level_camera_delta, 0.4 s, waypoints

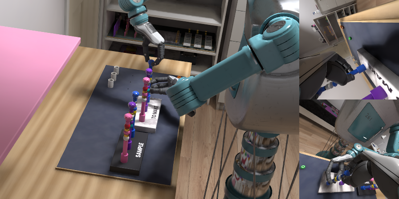R 84 741 1605, -1 100 1, 81 1 -59, 17, tips 16 30 124, 21 62 126, 4 62 125. L 87 857 1602, -92 37 11, -12 1 -99, 4, tips 13 -38 124, 19 -58 125, 2 -57 126. Base. Camera 939, 5 49 87, 99 -10 0

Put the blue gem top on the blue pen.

R498501498499596500485t501507498i500495499m500498500 L500505499499500499496t504467483i500522490m502512494 B500500500
